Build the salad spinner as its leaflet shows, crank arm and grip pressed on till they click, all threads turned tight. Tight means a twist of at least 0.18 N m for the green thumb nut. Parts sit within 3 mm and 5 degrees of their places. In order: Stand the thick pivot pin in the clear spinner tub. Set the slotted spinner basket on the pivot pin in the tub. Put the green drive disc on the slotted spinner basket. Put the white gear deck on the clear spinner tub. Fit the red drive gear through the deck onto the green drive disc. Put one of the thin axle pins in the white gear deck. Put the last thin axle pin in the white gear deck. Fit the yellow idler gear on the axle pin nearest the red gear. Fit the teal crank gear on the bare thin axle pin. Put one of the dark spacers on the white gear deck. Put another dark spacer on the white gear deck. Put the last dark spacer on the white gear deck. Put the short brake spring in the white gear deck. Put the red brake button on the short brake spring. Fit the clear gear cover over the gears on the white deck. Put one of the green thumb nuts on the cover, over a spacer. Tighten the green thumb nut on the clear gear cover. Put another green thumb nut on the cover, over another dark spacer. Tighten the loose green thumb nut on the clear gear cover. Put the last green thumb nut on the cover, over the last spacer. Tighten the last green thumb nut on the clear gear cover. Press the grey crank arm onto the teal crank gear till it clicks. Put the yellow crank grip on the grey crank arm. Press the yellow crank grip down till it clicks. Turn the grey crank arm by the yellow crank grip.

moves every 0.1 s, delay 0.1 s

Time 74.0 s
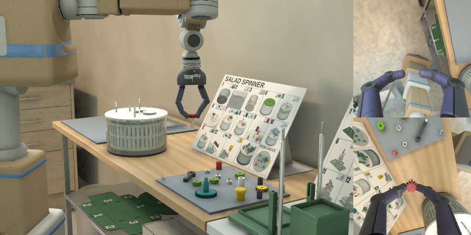C512 R507580659501600499403501475017t500482646i500515646e515493610 L349561738498600499599502515026t500522630i500479630e315475700

R452486554500457501500e488482566
R452486551500458500500e479475567
R451486551500457500500e473475564
R449487549500456500500e467481560
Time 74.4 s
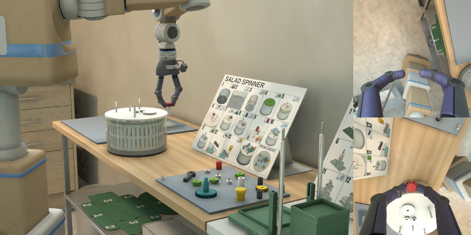C512 R487575681501600499436500423017t500482646i500515646e508484638 L349561739498600499599502515026t500522630i500479630e315475700

R447489547500457500500
R447491545500458501500
R452496539500462501500
R467505525501475500500
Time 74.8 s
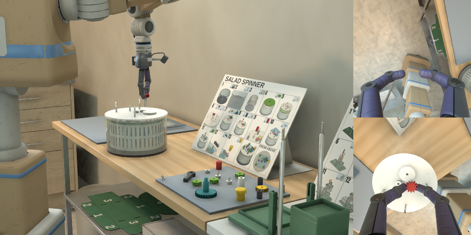C512 R466572701501600499492499400017t500482646i500515646e491480659 L349561739498600499599502515026t500522630i500479630e315475700

R482512512501488500500
R494510503
R499503499501499501500
hold
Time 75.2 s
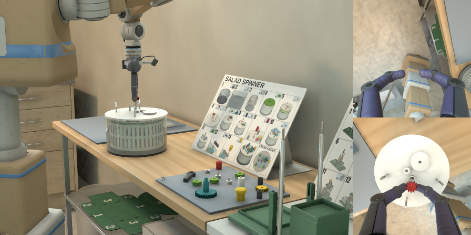C512 R462576704501600499503499400017t500482646i500515646e487483663 L349561738498600499599502515026t500522630i500479630e315475700

R499498499
hold
R500499498
R501500497501500500500
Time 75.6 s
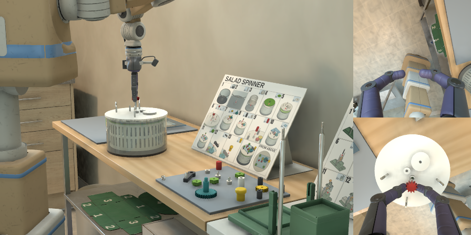C512 R462576704500600500503500400017t500482646i500515646e487483663 L349561738498600499599502515026t500522630i500479630e315475700

R501502497
R500504498
R499506498
R498509499
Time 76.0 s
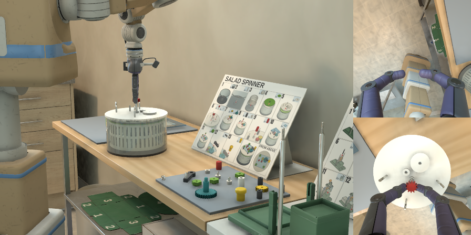C512 R462578704500600501503501400017t500482646i500515646e488484662 L349561738498600499599502515026t500522630i500479630e315475700

R499511499
R499512499
R499512498
R499510498
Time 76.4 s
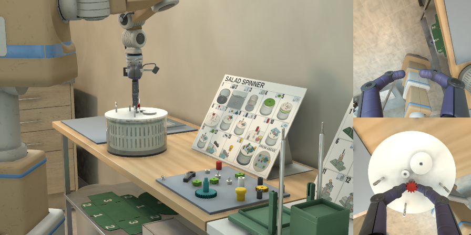C512 R462583704500600500503500400017t500482646i500515646e487487663 L349561738498600499599502515026t500522630i500479630e315475700

R499506498
hold
hold
hold
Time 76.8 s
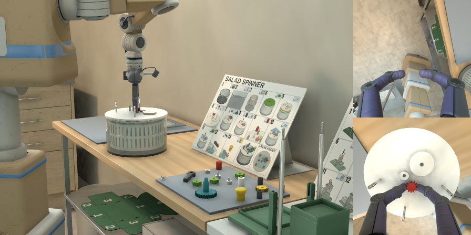C512 R462585704500600501503501400017t500482646i500515646e487489663 L349561738498600499599502515026t500522630i500479630e315475700

hold
hold
R500498499
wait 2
Rt500510496i500487495
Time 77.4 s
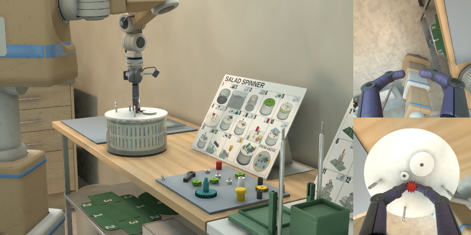C512 R462585704500600501503501400017t500482646i500515646e487489663 L349561738498600499599502515026t500522630i500479630e315475700

Rt500503499i500495499
Rt500499500i500501500
Rt500497500i500503500
Rt500495500i500505500
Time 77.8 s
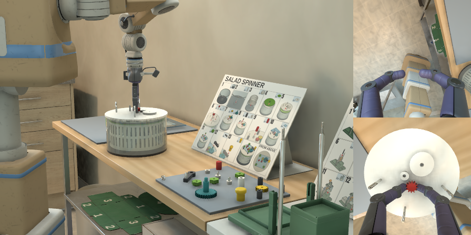C512 R462585704500600501503501400021t500480646i500517647e487489663 L349561738498600499599502515026t500522630i500479630e315475700

Rt500491500i500510500
Rt500494500i500508500
Rt500498500
R499497498
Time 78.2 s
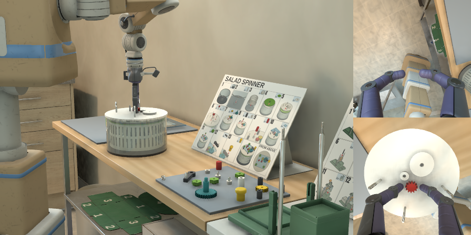C512 R462585704500600501503501400036t500473646i500525647e487489663 L349561738498600499599502515026t500522630i500479630e315475700

R499491498
R501485497500501500500t500504500i500495500
R513485486500506500500t500504500
R528490473500512500500t500504500i500495500e526493476
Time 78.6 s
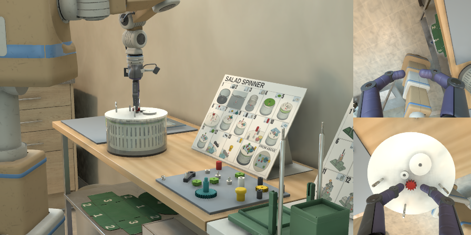C512 R464581702500600501500501400030t500476646i500523647e490486661 L349561739498600499599502515026t500522630i500479630e315475700

R541497462500517500500t500504500i500495500
R547504456500520500500t500500501i500499500
R547509452499522500500t500504499i500493498
R546511451499522500500t500502500i500498500
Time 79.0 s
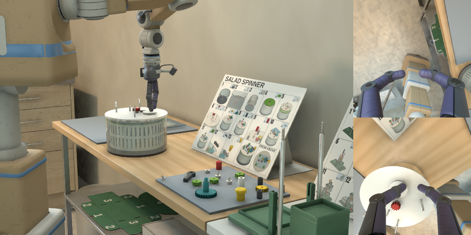C512 R483582685500600501472501404023t500479646i500519646e505487642 L349561738498600499599502515026t500522630i500479630e315475700

R543512450499521500500t500505498i500493498
R541513449500521500500t500499501i500501501
R539514447500522500500t500500501
R537515446500522500500
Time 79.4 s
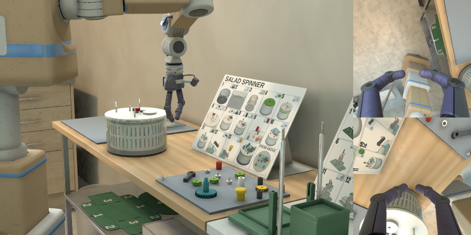C512 R501589663500600501443500418019t500481646i500516646e514492618 L349561738498600499599502515026t500522630i500479630e315475700

R536515445500521499500
R534515444499521499500
R532515443499521500500
R531516442500522500500
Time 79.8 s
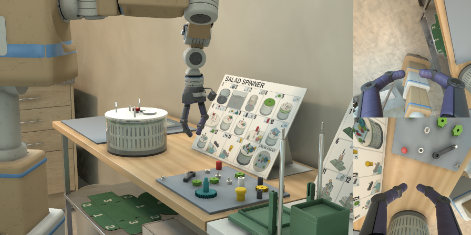C512 R516596640499600500421500439019t500481646i500517647e515495595 L349561738498600499599502516026t500522630i500479630e315475700

R529516442500522499500
R527516444500520499500
R520512455500516499500e493503478
R514508468500511499500e495503486
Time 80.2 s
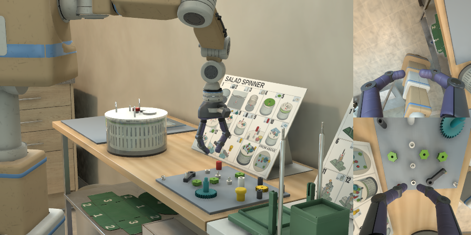C512 R527603618500600500407500464019t500481646i500517647e511496581 L349561738498600499599502516026t500522630i500479630e315475700

R507503483500506500500e498501495
Re500501500
hold
hold
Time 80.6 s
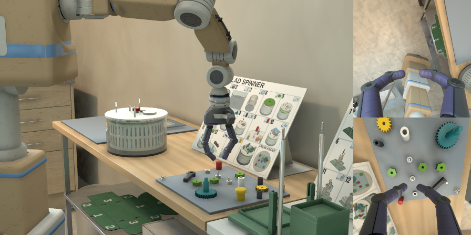C512 R530604614499600500405500469019t500481646i500517647e510496578 L349561738498600499599502515026t500522630i500479630e316476700

hold
hold
R498513499e505499514
R497527500e510499529
R498528500e510500533
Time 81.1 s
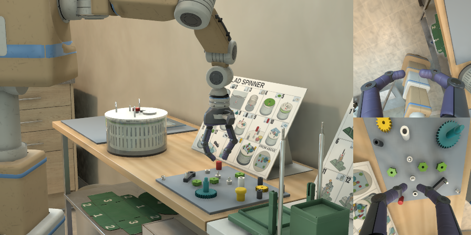C512 R529608614500600500405500469019t500481646i500517647e512496584 L349561738498600499599502516026t500522630i500479630e316475700

R499520499e506502526
R498509498e503502513
R498502499e501501506
Re501500503
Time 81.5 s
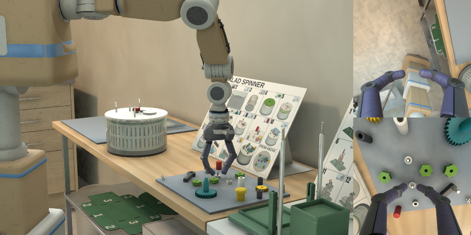C512 R529616614500600500405499469019t500481646i500517647e514497590 L349561738498600499599502515026t500522630i500479630e315475700

Rt500506500i500495500
hold
Rt500506500i500495500
R499498499t500506500i500495500
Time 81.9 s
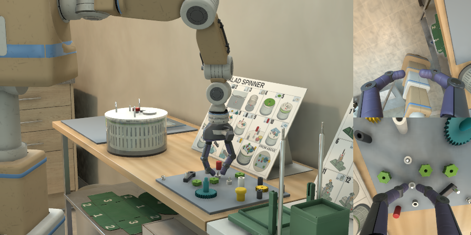C512 R529616614500600500405500469011t500486646i500514647e514497591 L349561738498600499599502515026t500522630i500479630e316475700

Rt500506500i500495500
Rt500506500i500495500
R499497499t500502499i500498499
R498491499t500504498i500493497
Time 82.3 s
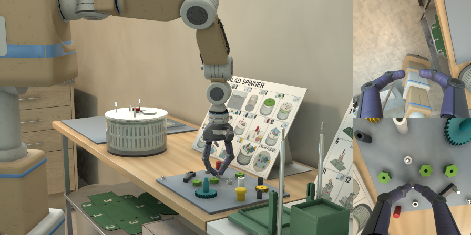C512 R529616614500600500405500469003t500491647i500511647e514496590 L349561738498600499599502515026t500522630i500479630e315475700

R498484499t500507496i500488494
R499480499t500508496e498491489
R499481499t500508496i500488495e499491493
R499488500
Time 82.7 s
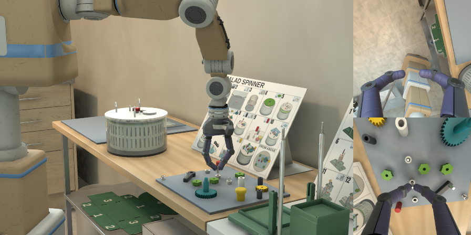C512 R529610614500600500405500469001t500492646i500510646e512493585 L349561738498600499599502515026t500522630i500479630e315475700

hold
hold
hold
hold
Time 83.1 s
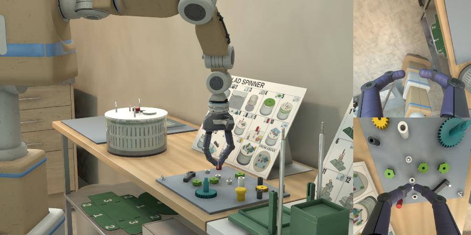C512 R529608614500600500405500469001t500492646i500510646e512493585 L349561738498600499599502515026t500522630i500479630e316475700

hold
R499489499
R498479502
R492473515500494499500
R485471532499487499500
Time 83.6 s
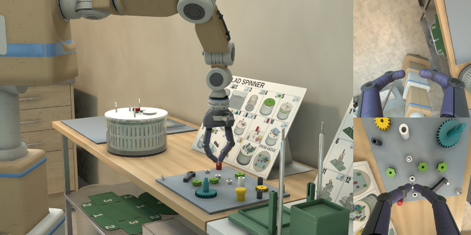C512 R529604614500600500405500469001t500492646i500510646e512492582 L349561738498600499599502515026t500522630i500479630e316475700

R478474549499481500500
R473478561499477500500
R470482563499475500500
R468482563499475500500
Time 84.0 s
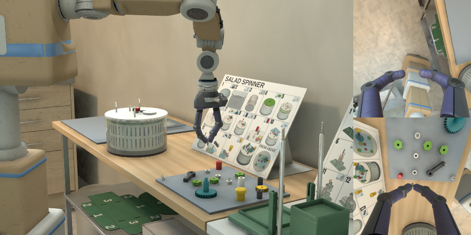C512 R521594633501600499416500446001t500492646i500510646e514492590 L349561738498600499599502515026t500522630i500479630e316475700

R466482562498474500500
R464482560498475500500
R462482559499475501500
R459482558499475501500e485493566
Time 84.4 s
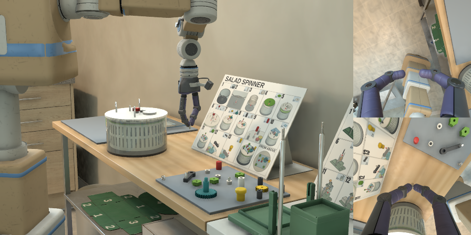C512 R506586663501600497445499417001t500492646i500510646e514496620 L349561738498600499599502515026t500522630i500479630e315475700

R456483558499475501500e478481570
R456483556499475500500e469473568
R454484554499475500500e461472564
R453485552499475500500e456482558
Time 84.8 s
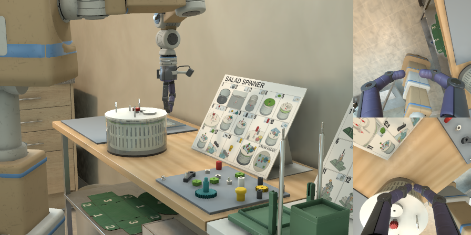C512 R488580687502600496479496402001t500492646i500510646e502486648 L349561739498600499599502515026t500522630i500479630e315475700

R454488548499475501500e451491552
R457495541500478501500
R469505528500485501500
R483513513500493500500
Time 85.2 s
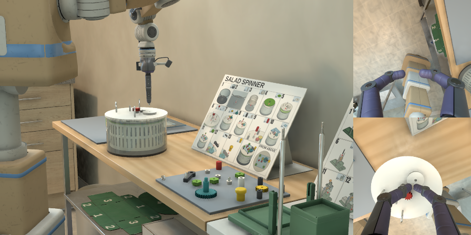C512 R470577707502600495512495401001t500492646i500510646e484484665 L349561739498600499599502515026t500522630i500479630e315475700

R495511503
hold
hold
hold
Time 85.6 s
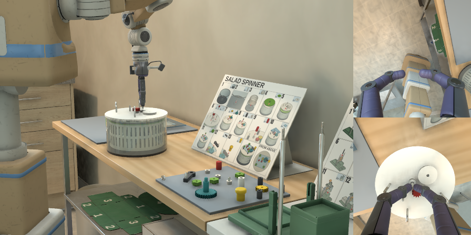C512 R468581709503600495515494401001t500492646i500510646e482486667 L349561738498600499599502515026t500522630i500479630e315475700

R499501498501500501500
R499504498501500502500
R499506498
R499505499
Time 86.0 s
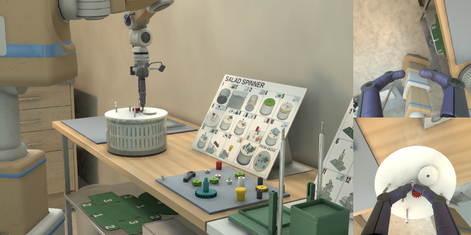C512 R468582709501600496516495401001t500492646i500510646e483488666 L349561738498600499599502515026t500522630i500479630e315475700

R499503499
hold
hold
hold
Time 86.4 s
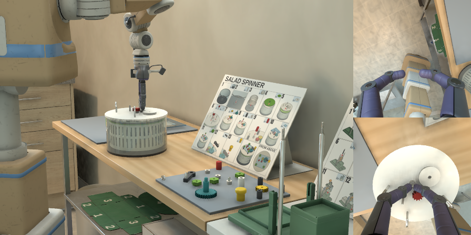C512 R468584709501600496516496401001t500492646i500510646e483488666 L349561738498600499599502515026t500522630i500479630e315475700

R499498498t500504499i500494498
Rt500501500i500499500
Rt500498500i500502500
Rt500496500i500504500
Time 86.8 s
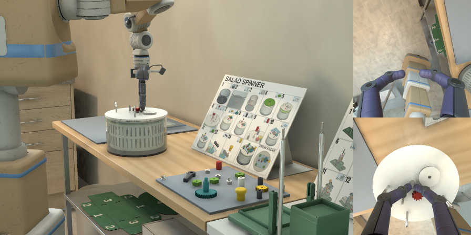C512 R468584709501600496515496401002t500491646i500511647e483488666 L349561738498600499599502515026t500522630i500479630e315475700

Rt500491499i500507499
Ri500507500
Rt500495500i500504500
Ri500501500
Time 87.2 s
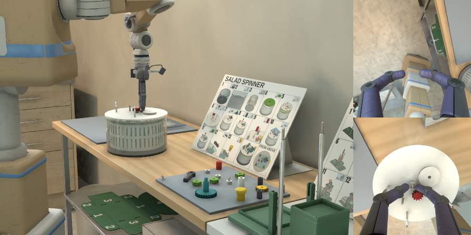C512 R468584709501600496515496401017t500483646i500517646e483488666 L349561738498600499599502515026t500522630i500479630e315475700

R499495499
R499489499
R506486490500504500500t500499500i500501500
R518488476501510499500
